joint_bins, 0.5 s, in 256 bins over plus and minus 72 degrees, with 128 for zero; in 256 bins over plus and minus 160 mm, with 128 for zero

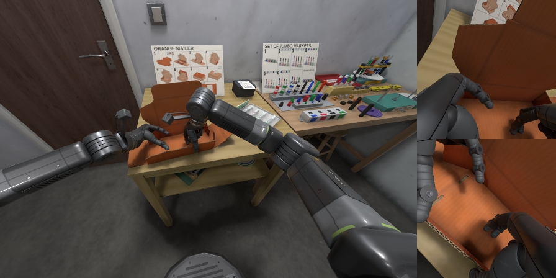R joints 79 21 -62 90 57 -95 43, 539 -52 832, -30 -8 -95, 91 26 -31, 66, tips 19 16 124, 25 97 125, 6 95 125, -10 40 66, -21 39 60. L joints 84 47 -85 106 46 -34 114, 584 54 864, 11 -84 -54, -97 -22 14, 96, tips 15 36 106, 21 -65 126, 3 -122 121, -15 -130 111, -36 -119 90. Torso joints 183. Base. Head -12 36. Camera 155 -18 1266, 68 -17 -71, -21 -98 3

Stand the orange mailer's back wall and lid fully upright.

128 128 128 128 128 128 128 189 128 128 128 128 128 128 128 128 128 128 128 128 128 128 128 117 127 134 133 97 122 136 255 128 128 128 128 128 128 134 131 132 128 128 128 128 128 128 128 128 128 128 128 128
